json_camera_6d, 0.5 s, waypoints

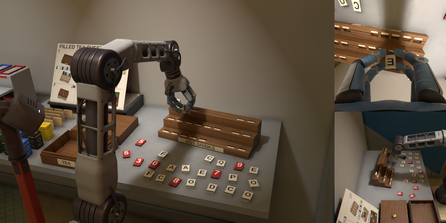R 67 -17 1338, 29 80 53, -89 2 45, 15, tips 18 -16 146, 18 15 146, -18 21 146, -18 -20 146. Base. Camera 1510, -6 -90 -44
{"arm": {"position": [0.067, -0.017, 1.338], "rotation": [-0.347, 0.604, -0.718, -0.893, 0.021, 0.450], "gripper": 0.015, "thumb": [0.018, -0.016, 0.146], "index": [0.018, 0.015, 0.146], "middle": [-0.018, 0.021, 0.146], "ring": [-0.018, -0.020, 0.146]}, "base": [0.000, 0.000, 0.000]}

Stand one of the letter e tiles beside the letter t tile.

{"arm": {"position": [0.068, -0.049, 1.411], "rotation": [-0.382, 0.831, -0.405, -0.863, -0.164, 0.477], "gripper": 0.015, "thumb": [0.018, -0.015, 0.146], "index": [0.018, 0.015, 0.146], "middle": [-0.018, 0.017, 0.145], "ring": [-0.018, -0.016, 0.145]}, "base": [0.000, 0.000, 0.000]}
